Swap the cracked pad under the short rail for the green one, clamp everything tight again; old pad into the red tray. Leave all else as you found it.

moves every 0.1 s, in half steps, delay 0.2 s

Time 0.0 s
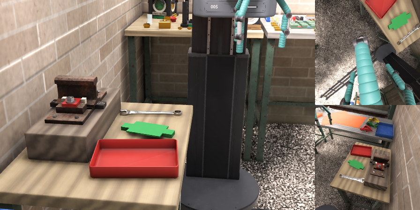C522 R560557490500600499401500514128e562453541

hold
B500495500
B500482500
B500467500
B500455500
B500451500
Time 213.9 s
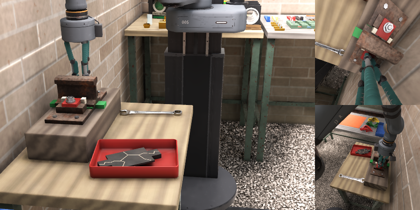C522 R440594533500600501455501411018e470477559

R500500500500610502500
R500500500500614502500
R500500500500614502500
R500500500500616502490
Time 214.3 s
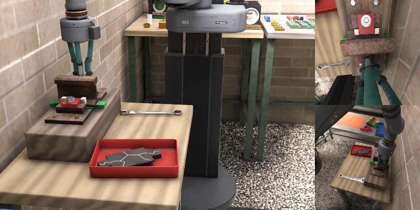C522 R440594533500600501410500457018e472478559

R500500500500614502500
R500500500500616502500
R500500500500614502500
R500500500500614502500
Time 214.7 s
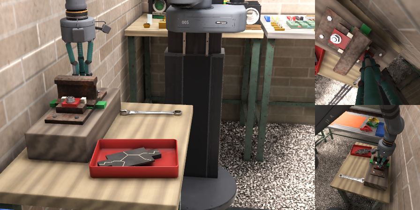C522 R440594533500600501414499552018e474480558

R500500500500614502500
R500500500500614502500
R500500500500614502500
R500500500500614502500
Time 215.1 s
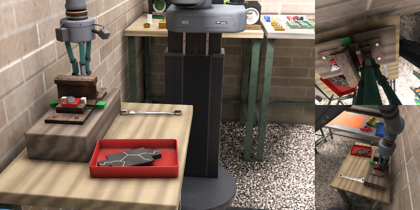C522 R440594533500600501474499596018e476481558

R500500500500614502500
R500500500502614502500
R500500500502616502500
R500500500500616502500
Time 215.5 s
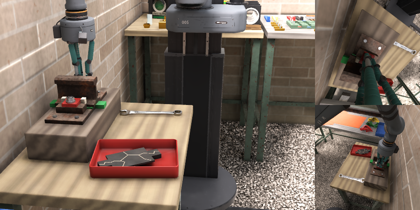C522 R440595533500600500556500583018e477483558

R500500500500614502500
R500500500502614502500
R500500500502614502500
R500500500500614502500
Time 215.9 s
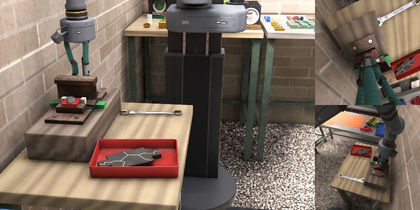C522 R440595533500600500600500499018e480485558

R500500500500616502500
R500500500500476500500
hold
hold
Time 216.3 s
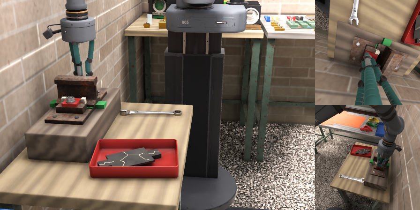C522 R440595533500600500581501441019e481486558

hold
hold
R500500500500500500514
hold
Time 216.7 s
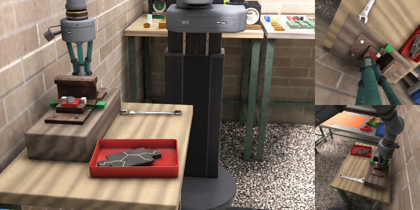C522 R440595533500600500595500468017e480486558

hold
hold
R500494500
R500474500
